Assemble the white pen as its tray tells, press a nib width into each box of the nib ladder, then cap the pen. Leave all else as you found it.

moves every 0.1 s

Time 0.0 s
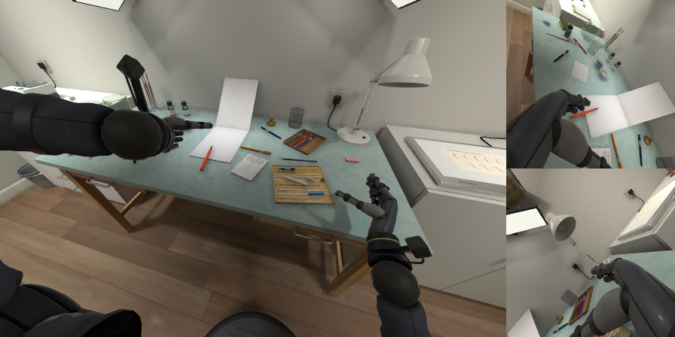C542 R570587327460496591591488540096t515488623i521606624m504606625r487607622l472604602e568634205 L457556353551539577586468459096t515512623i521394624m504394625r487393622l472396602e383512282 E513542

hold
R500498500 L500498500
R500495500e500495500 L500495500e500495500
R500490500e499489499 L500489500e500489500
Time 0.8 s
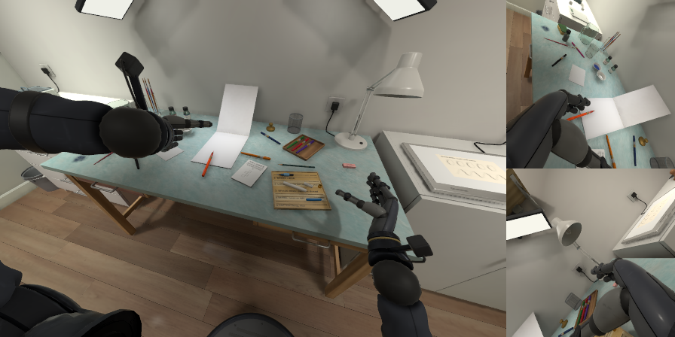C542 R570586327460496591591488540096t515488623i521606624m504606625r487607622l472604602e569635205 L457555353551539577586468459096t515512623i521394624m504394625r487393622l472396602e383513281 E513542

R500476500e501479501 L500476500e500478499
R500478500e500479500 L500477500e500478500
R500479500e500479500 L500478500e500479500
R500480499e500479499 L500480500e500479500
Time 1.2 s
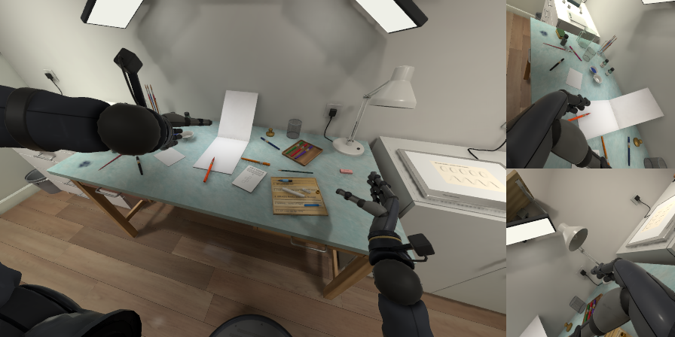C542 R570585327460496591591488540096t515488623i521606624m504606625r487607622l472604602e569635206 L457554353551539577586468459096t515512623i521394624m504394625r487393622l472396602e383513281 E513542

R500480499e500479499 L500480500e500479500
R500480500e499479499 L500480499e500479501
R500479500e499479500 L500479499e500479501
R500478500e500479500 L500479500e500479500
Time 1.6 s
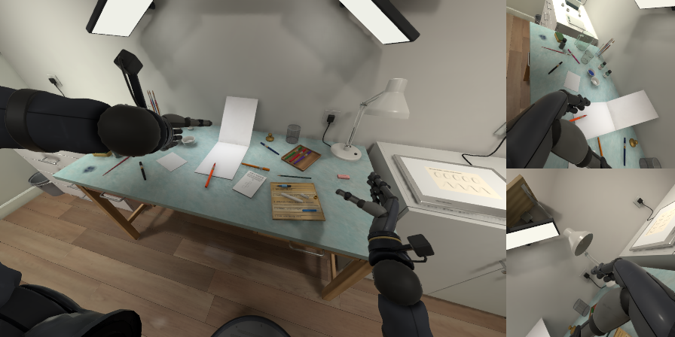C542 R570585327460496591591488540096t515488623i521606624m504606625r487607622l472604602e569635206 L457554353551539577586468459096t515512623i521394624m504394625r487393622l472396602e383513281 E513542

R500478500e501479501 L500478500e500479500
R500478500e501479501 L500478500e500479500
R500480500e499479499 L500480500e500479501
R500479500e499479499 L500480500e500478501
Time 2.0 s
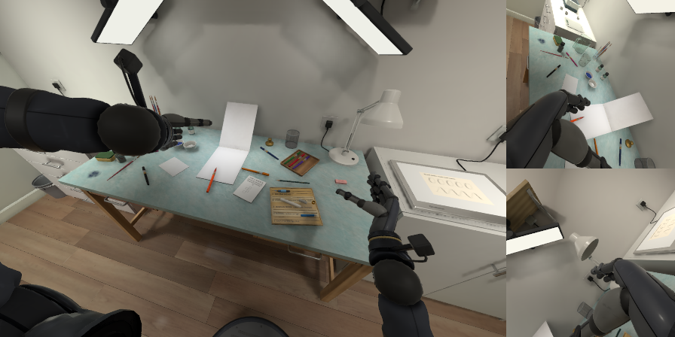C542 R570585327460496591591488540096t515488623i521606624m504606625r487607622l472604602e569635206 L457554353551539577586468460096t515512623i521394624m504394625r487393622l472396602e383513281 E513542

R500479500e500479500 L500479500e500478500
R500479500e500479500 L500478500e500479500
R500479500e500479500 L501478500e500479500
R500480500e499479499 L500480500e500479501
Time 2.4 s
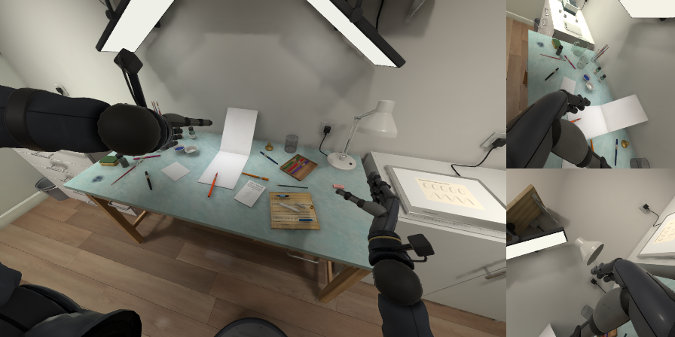C542 R570585327460496591591488540096t515488623i521606624m504606625r487607622l472604602e569634206 L457554353551539577586468459096t515512623i521394624m504394625r487393622l472396602e383512281 E513542

R500480500e499479499 L500481500e500479501
R500483500e498479497 L500483500e500480502
R500487500e497482496 L500487500e501483502
R500493500e498489497 L500493500e500490501
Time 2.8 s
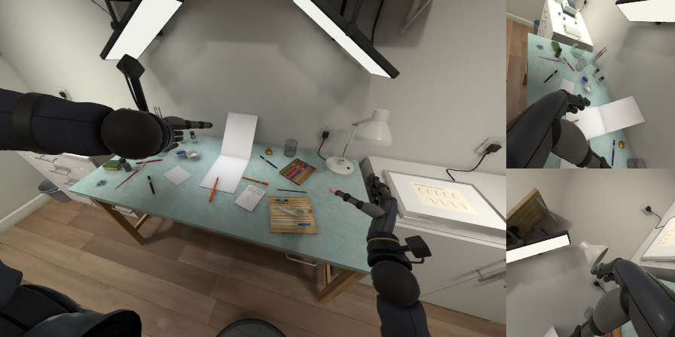C542 R570587327460496591591488540096t515488623i521606624m504606625r487607622l472604602e569635205 L457556353551539577586468459096t515512623i521394624m504394625r487393622l472396602e383513282 E513542

Re500497499
hold
hold
hold
hold
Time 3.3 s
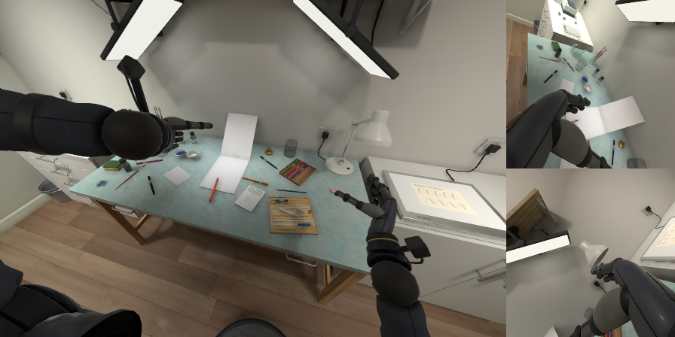C542 R570587327460496591591488540096t515488623i521606624m504606625r487607622l472604602e569634205 L457556353551539577586468459096t515512623i521394624m504394625r487393622l472396602e383512282 E513542

B501500497
B507500484
B515500466
R503501502 L503501503 B522499450
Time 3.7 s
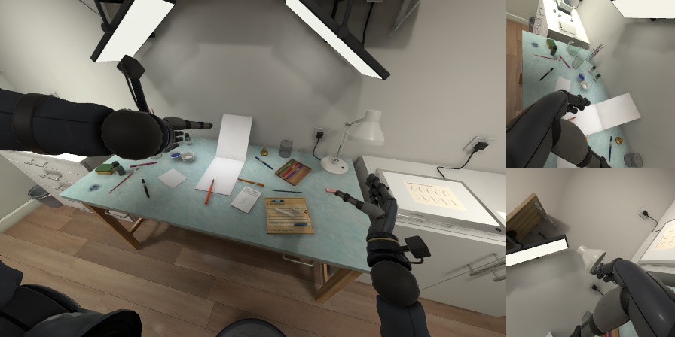C542 R570586327460496591591488540096t515488623i521606624m504606625r487607622l472604602e569634206 L457556353551538577585468459096t515512623i521394624m504394625r487393622l472396602e384512283 E513542

R504502503 B524499445
B522499450
B516499464
B509500482
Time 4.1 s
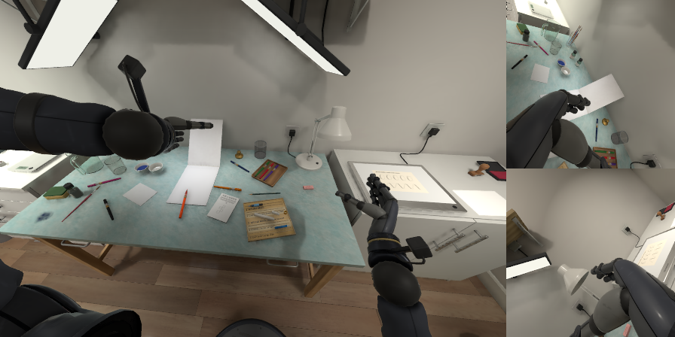C543 R570587326460497591591488540096t515488623i521606624m504606625r487607622l472604602e568634203 L457556353551539577586468460096t515512623i521394624m504394625r487393622l472396602e383512281 E513542

R497497497 L496498495 B510500497
B522500502
B537500501
R502504508 B546500500
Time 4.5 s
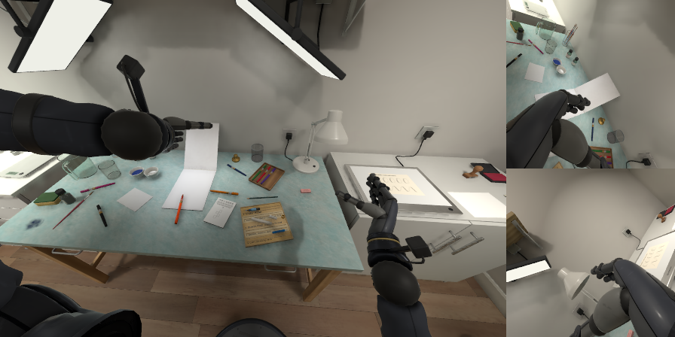C542 R570586327460496591591488539096t515488623i521606624m504606625r487607622l472604602e570634207 L457556353551538577585468459096t515512623i521394624m504394625r487393622l472396602e384512284 E513542

B547500499
B539500499
B523500499
B508500503
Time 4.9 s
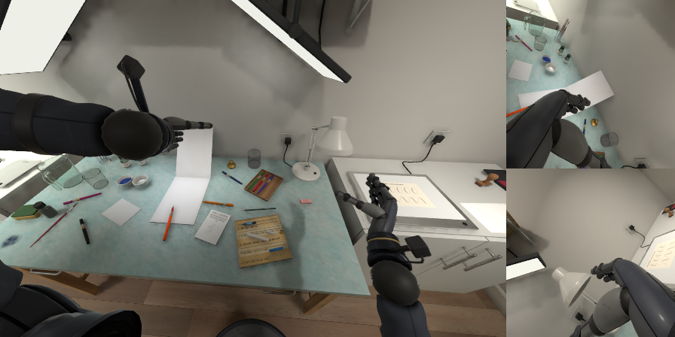C543 R570587326460497591591489540096t515488623i521606624m504606625r487607622l472604602e568634203 L457557352551540576586468460096t515512623i521394624m504394625r487393622l472396602e382512279 E513542

B503500514
B506500532
L499501502 B511500548
R499502506 B515501560
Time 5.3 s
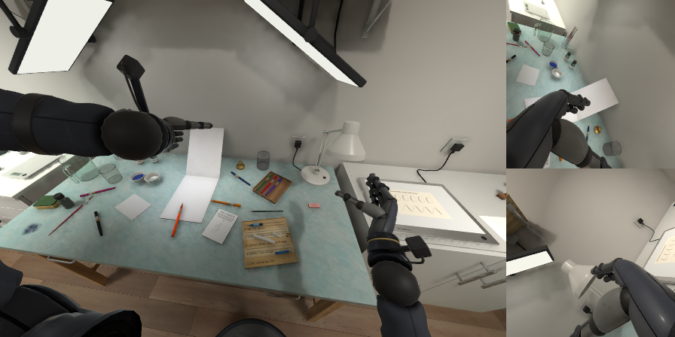C542 R570587327460496591591488540096t515488623i521606624m504606625r487607622l472604602e569634209 L457556353551539577586468459096t515512623i521394624m504394625r487393622l472396602e381512281 E513542

L498501503 B517501566
B517501567
B515501563
R500499498 B513501555
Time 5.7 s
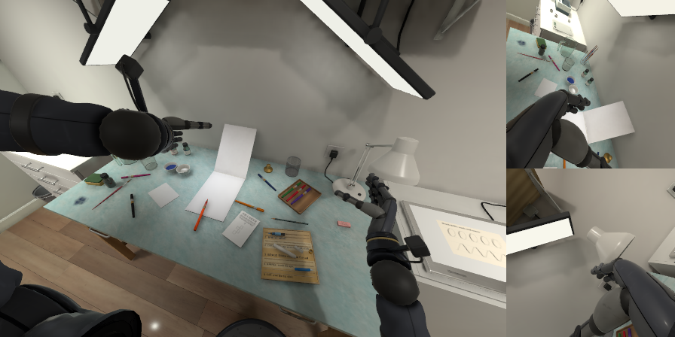C542 R570587327460496591591488540096t515488623i521606624m504606625r487607622l472604602e569634205 L457556353551539577586468459096t515512623i521394624m504394625r487393622l472396602e383512281 E513542

B510500542
B507500525
R501500499 L502500500
R502500497
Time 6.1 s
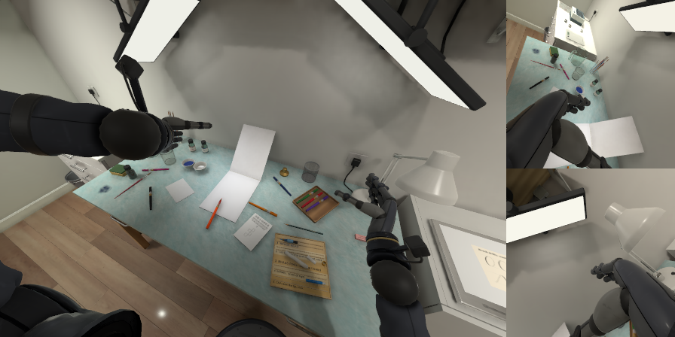C542 R570587327460497591591488540096t515488623i521606624m504606625r487607622l472604602e569634205 L457556353551539577585468459096t515512623i521394624m504394625r487393622l472396602e383512281 E513542

hold
L501499499
hold
hold
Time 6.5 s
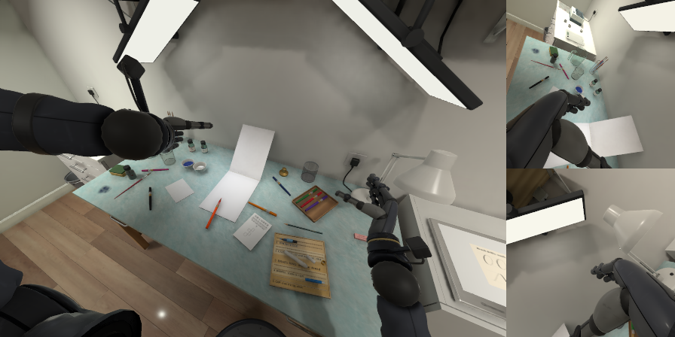C542 R570587327460496591591488540096t515488623i521606624m504606625r487607622l472604602e569634205 L457556353551539577586468459096t515512623i521394624m504394625r487393622l472396602e383512282 E513542

R500500501
hold
hold
hold
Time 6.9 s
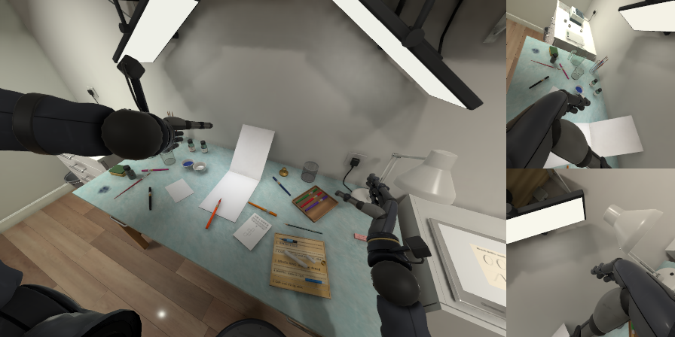C542 R570587327460496591591488540096t515488623i521606624m504606625r487607622l472604602e569634205 L457556353551539577586468459096t515512623i521394624m504394625r487393622l472396602e383512282 E513542

E496504
E480521
E459543
E447555
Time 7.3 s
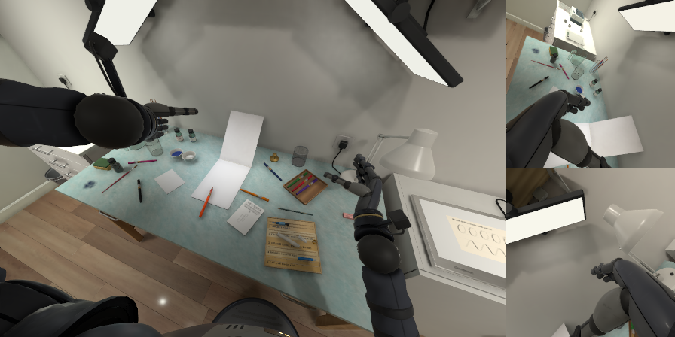C548 R560585335451496587587488548096t515488623i521606624m504606625r487607622l472604602e571632213 L445554349543539581589468468096t515512623i521394624m504394625r487393622l472396602e378510271 E507548

E456546
hold
hold
hold
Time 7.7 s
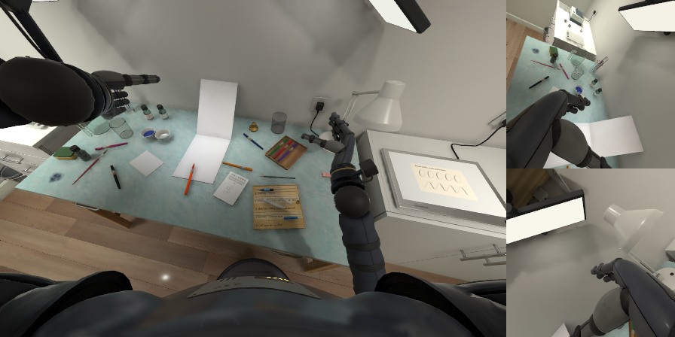C555 R547582343441496580580488559096t515488623i521606624m504606625r487607622l472604602e572629224 L431551344533539586592468479096t515512623i521394624m504394625r487393622l472396602e374507258 E500555

hold
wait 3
L500501500
L499503499498499498500
L497508497496499494500e498504496
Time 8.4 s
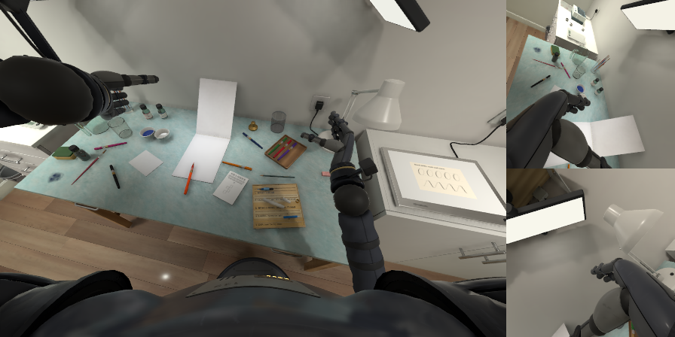C556 R547582343441496580580488559096t515488623i521606624m504606625r487607622l472604602e572629224 L430552343533540586592465481096t515512623i521394624m504394625r487393622l472396602e374507258 E500555

L496513496495498491500e495505493
L495518494493497487500e494507491
L496522492491496483500e492509489
L498525489489495479500e490511488
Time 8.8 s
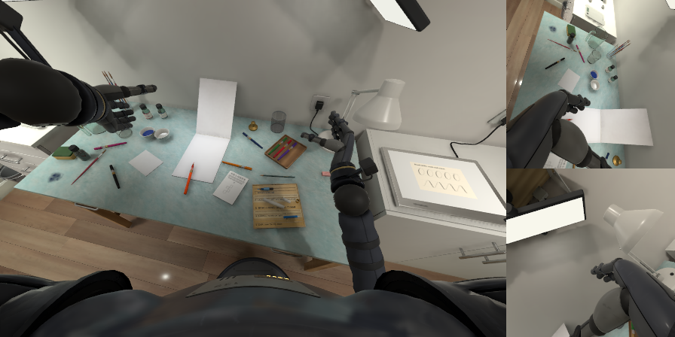C556 R547582343441496580580488559096t515488623i521606624m504606625r487607622l472604602e572629224 L429561340538542583583445490096t515512623i521394624m504394625r487393622l472396602e371510254 E500555

L501526487487494474500e489514486
L505527486487493470500e489517485
L510526485487492466500e488521484
L515522485486491461500e489523484
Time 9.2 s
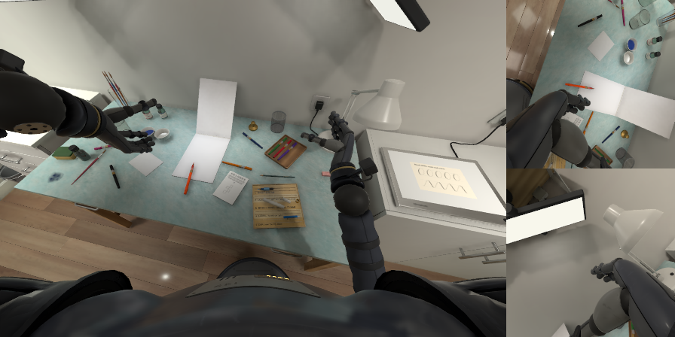C556 R547582343441496580580488559096t515488623i521606624m504606625r487607622l472604602e572629224 L432572334548537580548413512096t515512623i521394624m504394625r487393622l472396602e366518248 E500555

L520517487485489457500e488526485
L524511489485487454500e489530488
L527503493485486451500e490533489
L527496498484484449500e491535492
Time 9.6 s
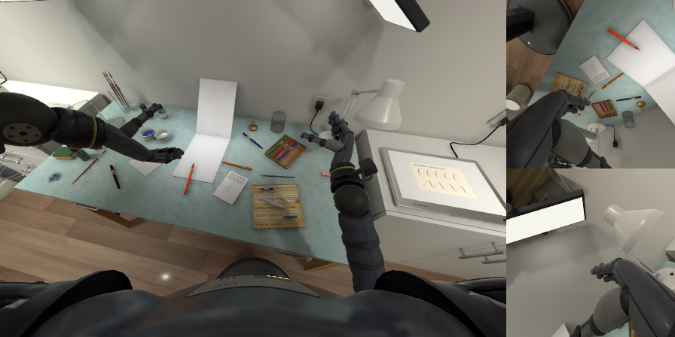C556 R547582343441496580580488559096t515488623i521606624m504606625r487607622l472604602e572629224 L443574330551519584476410535096t515512623i521394624m504394625r487393622l472396602e362530242 E500555

L524490503483482447500e493539495
L520486508482481446500e494539496
L515485514481480446500
L509488520478479447500
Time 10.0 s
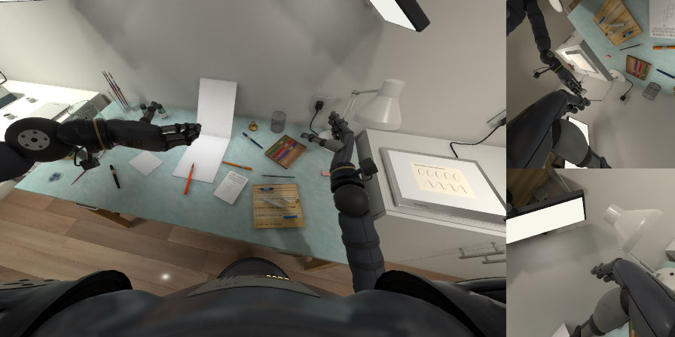C556 R547582343441496580580488559096t515488623i521606624m504606625r487607622l472604602e572629224 L450568335535509593412468536096t515512623i521394624m504394625r487393622l472396602e359546241 E500555

L504494523475479448500e502540510
L502503525473480451500
L502513525470480456500
L505524522468482459500e508534519
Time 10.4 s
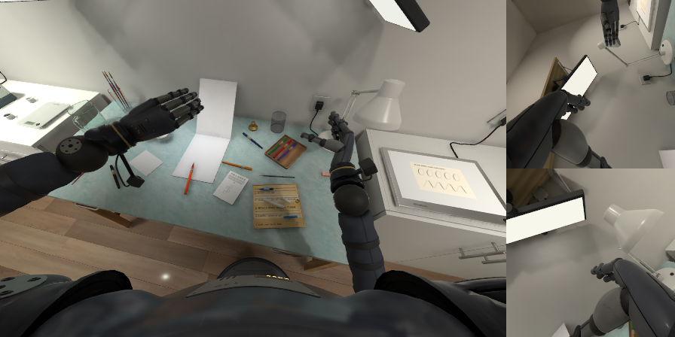C556 R547582343441496580580488559096t515488623i521606624m504606625r487607622l472604602e572629224 L450572346519532593410544503096t515512623i521394624m504394625r487393622l472396602e361562247 E500555

L509533519466483463500e511534522
L514543514463485468500e512529524
L520546507463487474500
L525549498463489479500
